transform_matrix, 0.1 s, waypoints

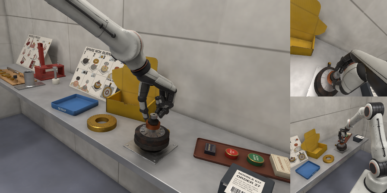R 618 -378 949, 1 1 -100, 91 -43 1, 37, tips 21 37 177, 33 95 178, 9 95 178, -14 57 93, -30 56 84. Camera -5 -717 1285, 80 49 -36, 54 -84 7
matrix: 0.425 0.905 0.009 0.618 0.905 -0.425 0.007 -0.378 0.011 0.005 -1.000 0.949; gripper: 0.037; thumb: 0.021 0.037 0.177; index: 0.033 0.095 0.178; middle: 0.009 0.095 0.178; ring: -0.014 0.057 0.093; little: -0.030 0.056 0.084

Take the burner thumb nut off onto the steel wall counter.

matrix: 0.493 0.870 0.005 0.618 0.870 -0.493 -0.002 -0.378 0.001 0.006 -1.000 0.950; thumb: 0.022 0.037 0.177; middle: 0.008 0.096 0.178; ring: -0.014 0.057 0.094
